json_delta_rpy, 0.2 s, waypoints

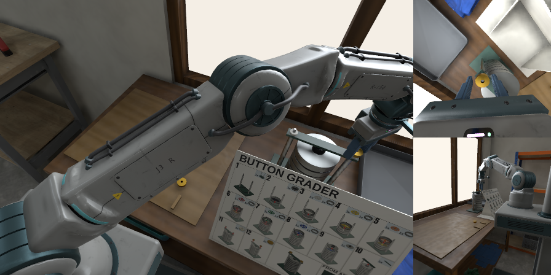R 542 -507 245, -1 0 -100, -69 73 0, 43. Base. Camera 59 -265 753, 59 21 -78, 35 -94 2

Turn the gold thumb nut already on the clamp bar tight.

{"arm": {"position": {"x": 0.1, "y": 0.2, "z": -0.1}, "rotation": {"roll": 0.0, "pitch": 0.0, "yaw": 0.1}}, "base": {"forward": 0.2, "left": -0.1, "turn_left": 0.0}}
